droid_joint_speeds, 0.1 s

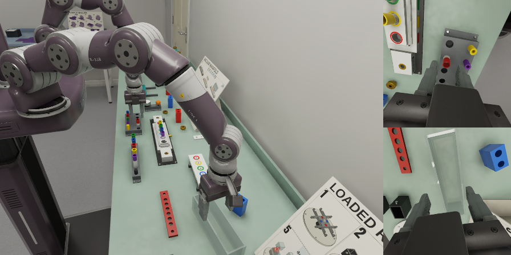R joints 38 69 0 70 0 41 -133, 466 -505 914, 0 0 -100, 100 9 0, 72. L joints -7 26 56 94 1 4 -89, 345 151 876, 0 0 -100, -99 10 0, 38. Torso joints 814. Base. Camera 241 -871 1436, 30 79 -53, 94 -34 4

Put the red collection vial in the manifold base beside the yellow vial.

[-0.06, 0.20, 0.02, -0.16, -0.01, -0.10, 0.06, 0.24, 0.00, 0.01, 0.00, -0.01, -0.01, 0.01, 0.01, 0.59, 0.001, 0.000, 0.000, 0.00]
